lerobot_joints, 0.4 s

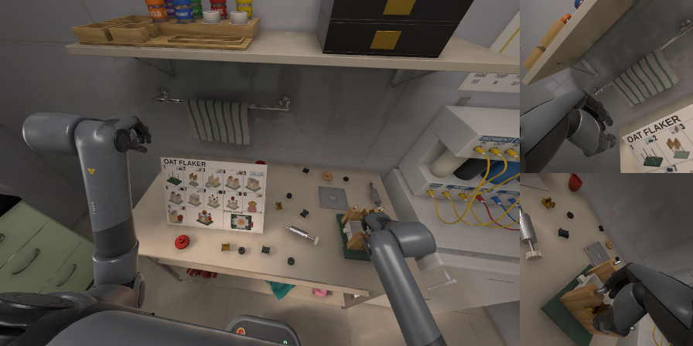R joints -16 24 -10 123 3 -69 4, 458 -327 134, 1 -28 -96, 99 15 -4, 42, tips 17 18 124, 26 76 125, 6 76 125, -13 41 65. L joints 10 20 22 136 14 -93 8, 499 421 406, 32 10 -94, -91 -24 -34, 14, tips 16 -31 123, 25 -62 124, 6 -62 124, -13 -40 66. Torso joints 784. Base. Camera 129 13 738, 68 11 -73, 16 -99 0
{"right_j1.pos": -15.6, "right_j2.pos": 24.2, "right_j3.pos": -9.8, "right_j4.pos": 123.3, "right_j5.pos": 2.6, "right_j6.pos": -69.1, "right_j7.pos": 4.0, "right_grip.pos": 44, "right_thumb_x.pos": 17.0, "right_thumb_y.pos": 17.5, "right_thumb_z.pos": 123.6, "right_index_x.pos": 26.2, "right_index_y.pos": 75.8, "right_index_z.pos": 124.6, "right_middle_x.pos": 5.6, "right_middle_y.pos": 76.0, "right_middle_z.pos": 124.8, "right_ring_x.pos": -13.2, "right_ring_y.pos": 40.7, "right_ring_z.pos": 65.2, "left_j1.pos": 9.5, "left_j2.pos": 19.8, "left_j3.pos": 21.9, "left_j4.pos": 135.9, "left_j5.pos": 14.1, "left_j6.pos": -93.4, "left_j7.pos": 8.5, "left_grip.pos": 15, "left_thumb_x.pos": 16.2, "left_thumb_y.pos": -31.4, "left_thumb_z.pos": 123.4, "left_index_x.pos": 24.9, "left_index_y.pos": -62.1, "left_index_z.pos": 124.3, "left_middle_x.pos": 5.6, "left_middle_y.pos": -62.0, "left_middle_z.pos": 123.9, "left_ring_x.pos": -13.1, "left_ring_y.pos": -40.0, "left_ring_z.pos": 66.2, "t1.pos": 783.7, "forward.pos": 0.0, "left.pos": 0.0, "turn_left.pos": 0.0}

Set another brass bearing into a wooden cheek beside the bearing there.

{"right_j1.pos": -12.8, "right_j2.pos": 27.4, "right_j3.pos": -3.9, "right_j4.pos": 128.4, "right_j5.pos": 9.8, "right_j6.pos": -76.9, "right_j7.pos": 1.6, "right_grip.pos": 44, "right_thumb_x.pos": 17.1, "right_thumb_y.pos": 16.8, "right_thumb_z.pos": 123.6, "right_index_x.pos": 26.3, "right_index_y.pos": 75.8, "right_index_z.pos": 124.6, "right_middle_x.pos": 5.6, "right_middle_y.pos": 76.8, "right_middle_z.pos": 124.5, "right_ring_x.pos": -13.2, "right_ring_y.pos": 40.2, "right_ring_z.pos": 66.6, "left_j1.pos": 9.5, "left_j2.pos": 19.8, "left_j3.pos": 22.0, "left_j4.pos": 135.9, "left_j5.pos": 14.2, "left_j6.pos": -93.3, "left_j7.pos": 8.4, "left_grip.pos": 15, "left_thumb_x.pos": 16.3, "left_thumb_y.pos": -30.6, "left_thumb_z.pos": 123.5, "left_index_x.pos": 25.2, "left_index_y.pos": -62.1, "left_index_z.pos": 124.3, "left_middle_x.pos": 5.6, "left_middle_y.pos": -61.5, "left_middle_z.pos": 123.9, "left_ring_x.pos": -13.2, "left_ring_y.pos": -39.9, "left_ring_z.pos": 66.0, "t1.pos": 783.6, "forward.pos": 0.0, "left.pos": 0.0, "turn_left.pos": 0.0}
